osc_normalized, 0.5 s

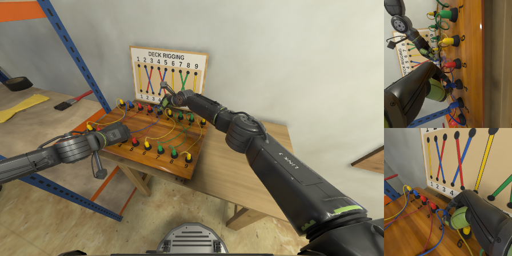R 674 180 90, -4 71 -71, 100 6 0, 1, tips 16 36 123, 17 60 125, 7 45 63, -10 43 56, -22 42 51. L 471 312 88, 60 43 -67, -57 82 2, 1, tips 13 -37 123, 16 -60 126, 7 -45 62, -10 -43 56, -22 -42 51. Base. Head 0 46. Camera 101 1 521, 70 0 -72, 0 -100 0

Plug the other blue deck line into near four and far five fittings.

[-0.007, -0.010, -0.043, 0.034, -0.027, -0.036, 1.00, 0.000, 0.000, 0.000, 0.000, 0.000, 0.000, 0.000, 0.000, 0.000, 0.000, 0.000, 0.000, 0.000, 0.000, 0.000, -0.010, 0.018, -0.035, 0.003, 0.009, -0.003, 1.00, 0.000, 0.000, 0.000, 0.000, 0.000, 0.000, 0.000, 0.000, 0.000, 0.000, 0.000, 0.000, 0.000, 0.000, 0.000, 0.000, 0.000, 0.000, 0.000, 0.000]
